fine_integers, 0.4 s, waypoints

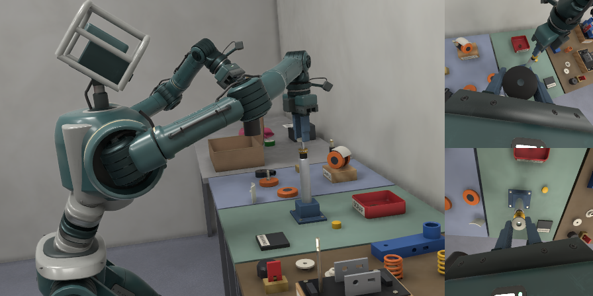R 559 -73 242, 0 1 -100, 11 -99 -1, 27. L 483 85 357, 56 -44 -70, -62 -79 1, 52. Base. Camera -45 -1345 539, 27 94 -21, 95 -30 -11
55855,-7293,24159,-31281,-1663,2,2711,48308,8479,35730,25394,-8743,10548,5223,0,0,0

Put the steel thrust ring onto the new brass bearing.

55824,-7306,21835,-31277,-1657,-6,1,48205,8509,35986,25395,-8737,10555,4226,5,0,0
